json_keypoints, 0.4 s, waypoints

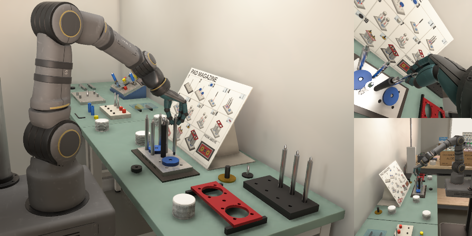R 454 147 1002, 2 -1 -100, 99 -13 2, 6, tips 13 29 104, 20 49 105, 5 47 105. Base. Camera -48 -817 1340, 45 85 -29, 89 -46 3
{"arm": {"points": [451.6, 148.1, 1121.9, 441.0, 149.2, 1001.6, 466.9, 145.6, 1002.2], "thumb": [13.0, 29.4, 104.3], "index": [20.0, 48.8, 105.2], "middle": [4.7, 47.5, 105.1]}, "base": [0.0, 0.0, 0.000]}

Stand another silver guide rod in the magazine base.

{"arm": {"points": [451.3, 147.4, 1107.0, 444.7, 148.5, 986.7, 464.5, 145.8, 987.3], "thumb": [13.1, 35.0, 102.6], "index": [19.4, 46.1, 104.2], "middle": [4.6, 44.2, 103.6]}, "base": [0.1, -0.1, 0.000]}
